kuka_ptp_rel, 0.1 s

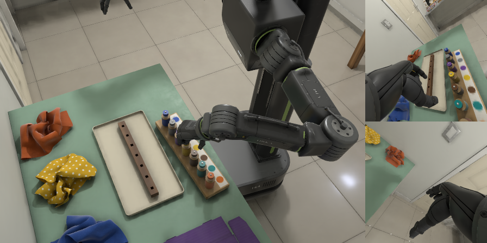R joints -19 127 22 120 90 -46 55, 494 -281 248, 0 0 -100, 100 0 0, 81, tips 13 -10 103, 18 89 104, 3 90 105, -11 90 102, -24 88 86. L joints 121 96 -107 118 110 -69 -27, 401 355 205, 0 0 -100, -66 75 -1, 33, tips 13 -8 104, 13 -70 105, 5 -37 62, -8 -34 55, -18 -33 50. Torso joints 614. Base. Camera 594 910 1065, -18 -58 -79, -96 29 0

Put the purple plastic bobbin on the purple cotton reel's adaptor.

L: PTP_REL {A1 -0.27, A2 0.35, A3 0.17, A4 -0.95, A5 0.29, A6 -0.42, A7 -1.28}
L: GRIP(32.5)
